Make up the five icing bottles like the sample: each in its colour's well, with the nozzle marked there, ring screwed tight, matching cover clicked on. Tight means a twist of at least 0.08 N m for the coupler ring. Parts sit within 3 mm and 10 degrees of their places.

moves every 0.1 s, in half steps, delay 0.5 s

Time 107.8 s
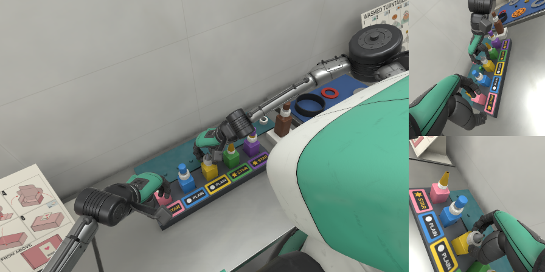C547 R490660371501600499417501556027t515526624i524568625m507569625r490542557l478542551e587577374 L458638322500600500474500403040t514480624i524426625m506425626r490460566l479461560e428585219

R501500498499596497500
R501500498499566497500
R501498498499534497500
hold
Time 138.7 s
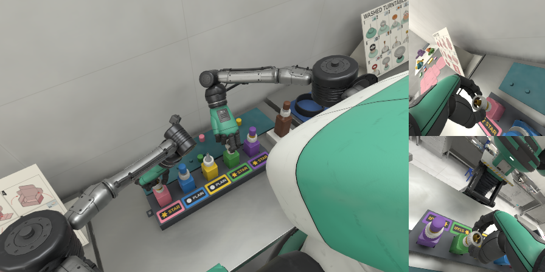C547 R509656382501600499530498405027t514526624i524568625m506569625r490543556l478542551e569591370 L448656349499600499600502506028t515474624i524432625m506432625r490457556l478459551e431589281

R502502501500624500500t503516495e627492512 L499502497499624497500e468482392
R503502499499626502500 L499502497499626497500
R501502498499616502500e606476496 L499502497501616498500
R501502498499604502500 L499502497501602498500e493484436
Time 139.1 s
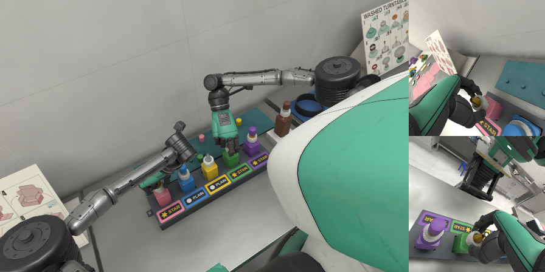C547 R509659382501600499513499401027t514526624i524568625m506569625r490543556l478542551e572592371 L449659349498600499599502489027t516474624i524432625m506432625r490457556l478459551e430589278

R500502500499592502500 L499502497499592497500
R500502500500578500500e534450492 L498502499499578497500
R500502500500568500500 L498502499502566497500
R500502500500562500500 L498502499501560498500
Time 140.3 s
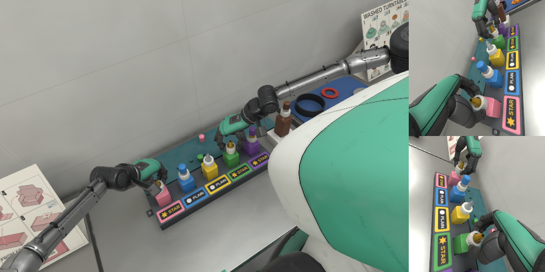C547 R509660381501600499402501519027t515526624i524568625m506569625r490543556l478542551e608575372 L448659348499600500458499409027t516474624i524432625m506432625r490457556l478459551e423583250

R497504501501626498500 L499502502499624497500
R497502501502628497500e385522503 L499502502498626499500e548512613
R498502499500624496500 L501502503500624500500
R498502499500606496500 L501502503499608502500
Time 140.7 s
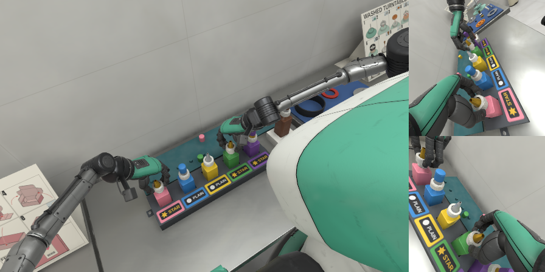C547 R509660381501600498423501564027t515526624i524568625m506569625r490543556l478542551e607579372 L448659348498600500420498440027t516474624i524432625m506432625r490457556l478459551e423587257

R501502498499584497500e435524488 L500502500499584502500e540496560
R501502498499550497500 L500500500498548503500t500484496
L500500500498520503500
hold
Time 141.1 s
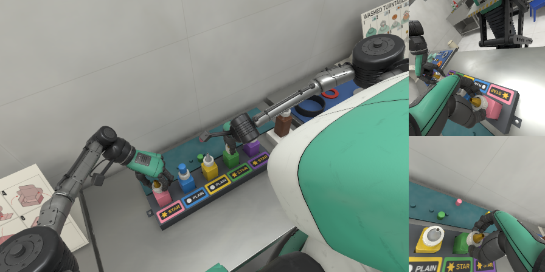C547 R509660382499600499499501600027t515526624i524568625m506569625r490543556l478542551e589583374 L448659348500600501402500522027t516474624i524432625m506432625r490457556l478459551e430591278

hold
Rt503513497i499494498m500494498 L499502502500498500500t500487497i499507498m500506498
R501502498498494499500t501505499i500498499m500498499 L499502502500492500500t500495499i500503499m500502499
R501502498498472499500t500499500i500501500m500501500 L499502502500472500500t500501500i500499500m500499500
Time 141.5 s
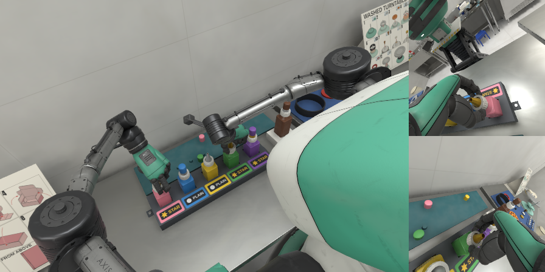C547 R508660382500600500555500584027t514526624i524568625m506569625r490543556l478542551e575587372 L448659349500600501432499573028t516474624i524432626m506432625r490457556l478459551e438591290

R501502498498444499500i500501500m500501500 L498502499500444500500t500501500i500499500m500499500
R500502500500412500500t499498500i500502500m500502500e565474512 L498502499500412500500t501502500i500498500m500498500e460500438
R501500498500388500500t499498500i500502500m500502500 L499500497500388500500t501502500i500498500m500498500
R503498499500376500500t499496500i500504500m500504500r500499501l500500501e605470505 L499496497500376500500t501505500i499494500m500495500r500501501l500500501e448492394
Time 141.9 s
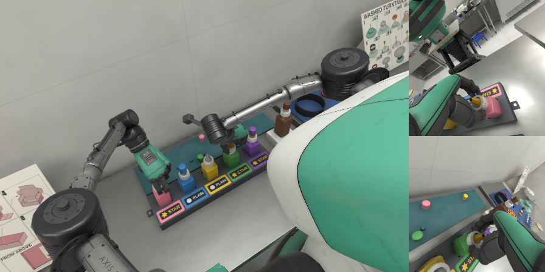C547 R509660382500600500556500583027t515526624i524568625m506569625r490543556l478542551e574587372 L448659349499600500433499574028t515475624i524432625m506432625r490457556l478459551e438591291

R504496498499374502500t500495500i500504500r500498504l500498504 L499496497500374500500t500505500m500495500r500502503l500500503
R504496498497376501500l500499503e600478490 L501496498503376499500m500497500r500504505l500501503e463482387
R503498499499380502500m500501500r500499507l501498505 L501498498503380499500i500499500r500502506l501502505
R502498501499400502500r500499505l500500503e545468489 L503498499503400499500l500501503e486472420
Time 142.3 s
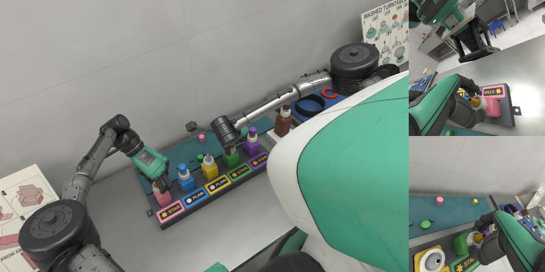C547 R508660382501600500523500597031t515524624i524570625m506571625r490543556l478542551e582585374 L448660349499600500411499545031t515476624i524430626m506430625r490457556l478459551e434592285

R501498503499424502500i500501501r500500504l500500503 L503496499503424499500l500500503
R498496503499438502500r500500502l500500502 L503498499503438499500r500500502l500500502
R499500502499442502500r500500502 L500500500500442500500r500500502e498476476
R500498504499444502500 L500500500500442500500r500500502
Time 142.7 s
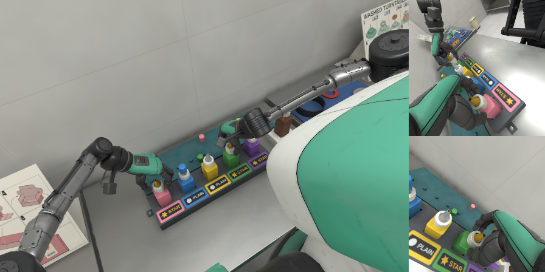C547 R509661381502600499441502581040t514519624i524574625m506574625r490541559l478540554e602580373 L448660349498600499408498461042t516481624i523424626m506424625r490459559l478459554e425589264

R500498504499444502500l501500501e508538502 L502498501500442500500r500500502l501500501e500470493
R501498503499444502500e514568503 L503498499500442500500
R502498501500442500500e512576502 L503498499502444501500
R502498501500438500500l500499501e497574501 L503500499500440500500l500501501
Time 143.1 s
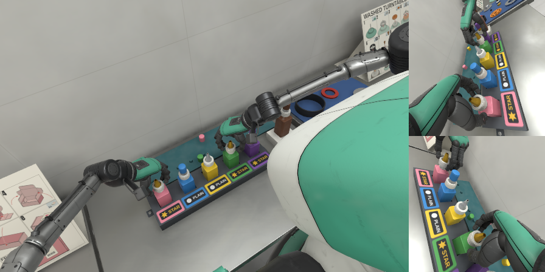C547 R509661381502600499406502533042t515518624i524575626m506575625r490541564l478540557e608574372 L448660348499600499446499416043t515482624i523424626m506424625r490460563l478460557e423585252

R500502500500426500500 L500502500500426500500
R497498501499414502500 L498496503502412501500
R498502499499400502500 L501500503502400501500
R499500502500386500500 L501498503499386502500e513508586
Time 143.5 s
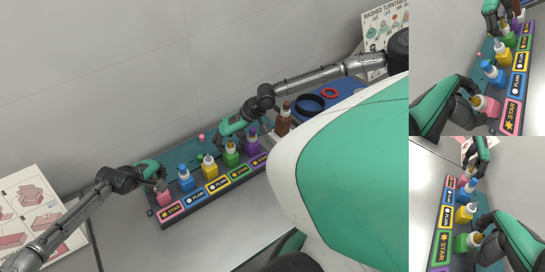C547 R509660381501600499400501494042t515518624i524575626m506575625r490540566l479540559e609580372 L448659348500600499483499401043t515482624i523424626m506424625r490460566l479460559e423580250

R499500502500378500500 L501500503499378502500
R497500501500374500500 L501500503499374502500e534510614
R498500499501386498500e382490485 L502500501497386501500
R498496499503408499500 L503498499497406501500
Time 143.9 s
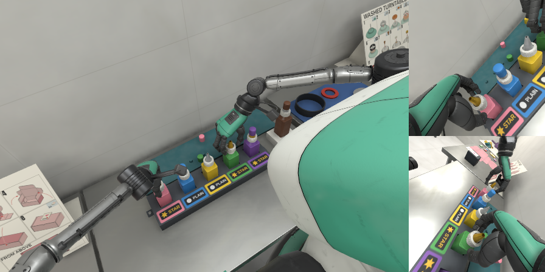C547 R509660382501600499416501446042t515518624i524575626m506575625r490540566l479539560e604592373 L448660348500600500533500405043t515482624i523424626m506424625r490460566l479461560e423581252

R499496502504440498500t500504501i500493500m500496501 L502500497497438501500t499495500i500505500m500505500
R501498503504472498500
Rt500504500i500493499m500495500 Li500506500m500505500
Rt500505500i500496500m500494500 Lt500496500i500506500m500505500
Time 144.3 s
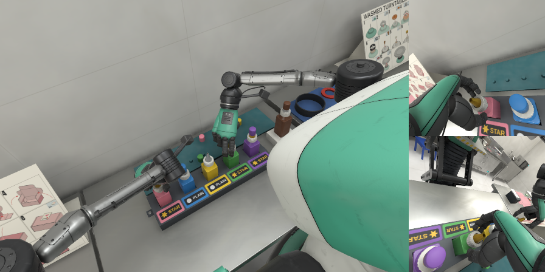C547 R509660382499600499483498401042t515518624i524575626m506575625r490540566l479539560e582596373 L448659349500600501592500460043t515482624i523424626m506424625r490460566l479461560e427584271

R500500500501514498500t500505500i500497500 L500500500500514500500t500496500m500504500
R500500500500540500500t500501500i500499500m500499500 L500500500500540500500t500499500i500501500e487488474
R502500501500572500500t501506498i499496498m500497498r500500499l500501499 L501500498500572500500t501494499i500503499m500501499r500500499l500500499
R502500501500600500500t502512497i499493498m500494497r500500497l501500497e597496519 L501500498498600499500t501488497i499506498m500504498r500500497l501500497e467478421
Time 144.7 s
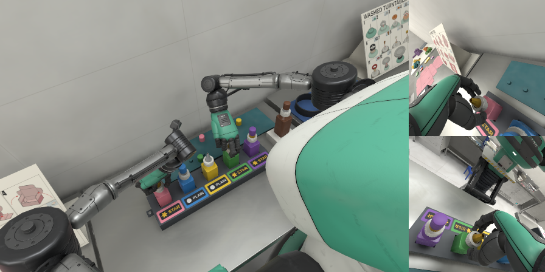C547 R508660382500600499529499404035t515521625i524570626m506572626r490540566l479539560e570594370 L448659349499600501600501506036t515478624i523428626m506428625r490460566l479461560e431587281

R502502501500618500500t502515496i499492498m500493497 L501500498500618500500t501483495i499509497m500506497
R503500499502626501500t502516496r500500497l501501497e628488506 L501500498501626498500t501484496r500500497l501499497e469486393
R503498499502620501500m499493498r500500497l501501497 L499500497501620498500t501484496i499510498m500507498r500500497l501499497
R503498499499608502500i498492498 L499500497501608498500e490486425
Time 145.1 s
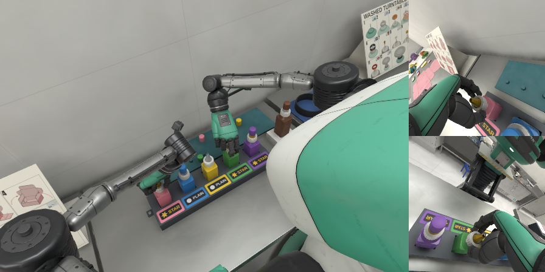C547 R508660382501600499518499402030t514523625i524568626m506569626r490540566l479539560e572595371 L448659349499600500600501494030t515477625i524431626m506432625r490460566l479461560e430586279

R500498500499598502500r500500497l500500498e572464491 L499500497501596498500r500500497l500500498e496480451
R500498500501584503500l500500498e545440494 L498500499501582498500r500500497l500500498
R500498500501572503500r500501497l500500498e518428497 L498500499501570498500
R503498499502564501500 L498500499501562498500r500499498l500499498
